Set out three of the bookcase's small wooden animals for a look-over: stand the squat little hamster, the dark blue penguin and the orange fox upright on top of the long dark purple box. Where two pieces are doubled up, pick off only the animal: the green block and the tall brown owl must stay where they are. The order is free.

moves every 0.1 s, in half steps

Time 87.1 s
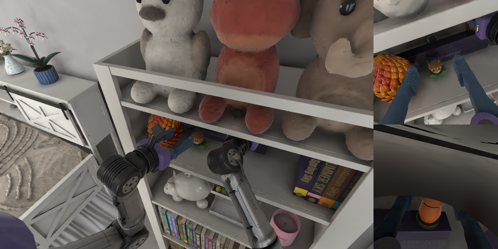C540 R551608385560501580580504440058e548660288 L491607367556526579581500442055e446672329

R472504417493494503500e516528476
R477504410491496505500e517522478
R480502404489496504500e515520480
R484500403489494504500e515516482
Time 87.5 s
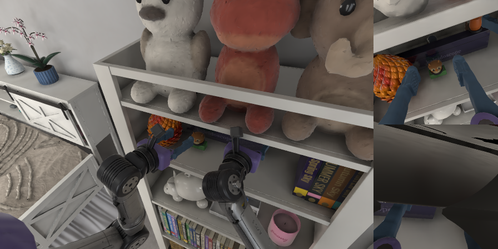C540 R546609365556508582583502444058e551666282 L491607367556526579581500442055e446672329

R488500403487494504500e512508486
R492498402487496506500e509502491
R493498410487496506500
R495498424487498504500
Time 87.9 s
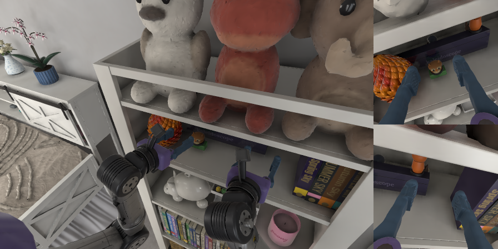C540 R543609344552517584585501448058e554667280 L491607366556526579581500442055e446672329

R498498449491498503500
R499500478
hold
R500500500
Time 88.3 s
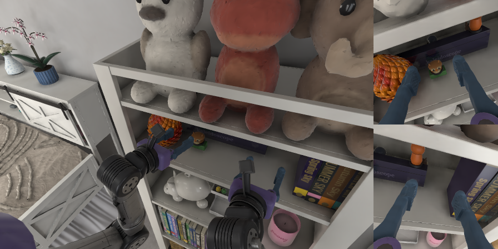C540 R543609337550521584586500449058e554666280 L491607367556526579581500442055e446672329

hold
L503508509500498502500
L511524524498496502500
L518538539493494503500
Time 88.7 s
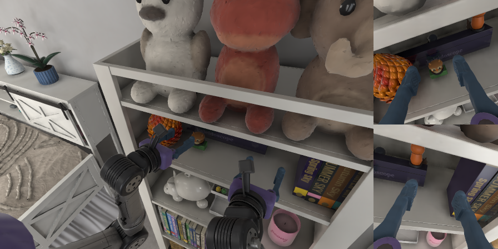C540 R543608337551521584586500448058e554666280 L492610369555527579582500443055e445673329

L523546550493492505500
L524550554493492505500
L525548552493494503500
L520540543496496501500
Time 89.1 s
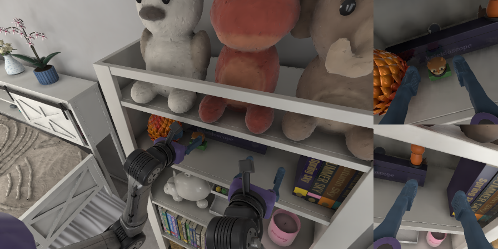C540 R543608337551521584586500448058e554666280 L498620380549533580585500448055e442676328

L515530533498498502500
L511518520500498502500
L505506509
hold
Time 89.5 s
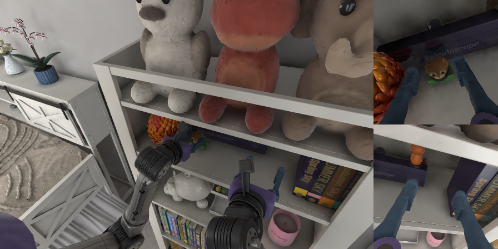C540 R543608337551521584586500448058e554666280 L500625386547535581586501449055e441678327

hold
hold
L506508511
L513516524498498500500
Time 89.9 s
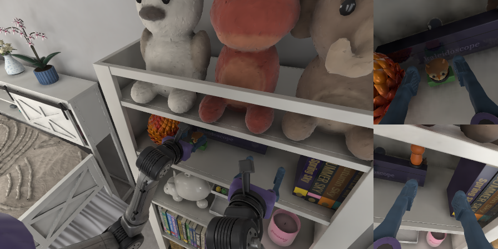C540 R543608337551521584586500448058e554666280 L501626387547535581586500449055e441678328

L515524533498498502500
L517526535498498502500
L514524528
L509516520
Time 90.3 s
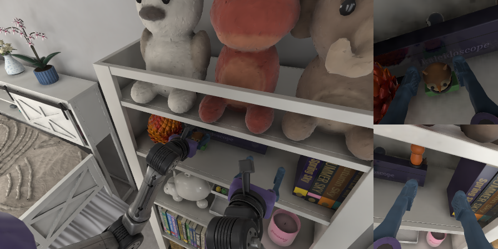C540 R543608337551521584586500448058e554666280 L504631394546537581587500451055e440678328

L504508511
hold
hold
L500500500500500500476
hold
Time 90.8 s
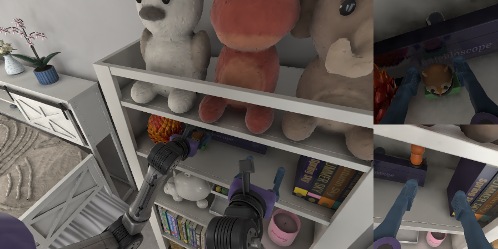C540 R543608337551521584586500448058e554666280 L505632395546536581587500451052e440678328

hold
hold
hold
hold
L510486498504506499500
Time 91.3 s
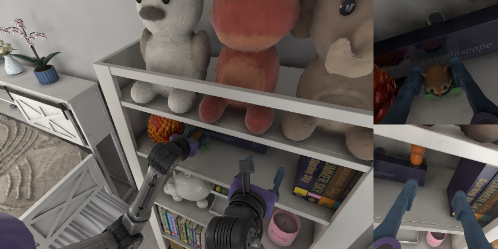C540 R543608337551521584586500448058e554666280 L505632395546536581587500450042e440678328

L523470493509512497500
L533456493512518498500
L544448492515524496500
L549448495513526492500
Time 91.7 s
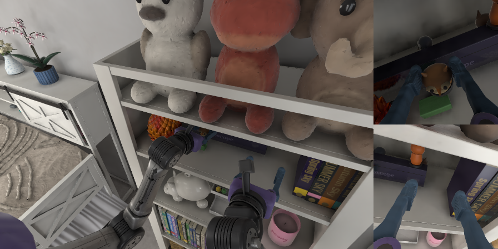C540 R543608337551521584586500448058e554666280 L513621393559527576578503438042e442674331

L555456500511526492500
L558466507509526493500
L563478513507524493500
L564492520501522496500
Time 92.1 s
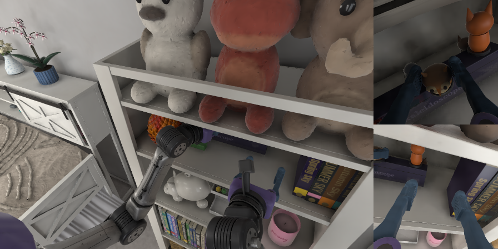C540 R543608337551521584586500448058e554666280 L527615396574520565566504425042e444668334

L560500521494520499500
L546504517492516501500
L532508513494510501500
L517508507
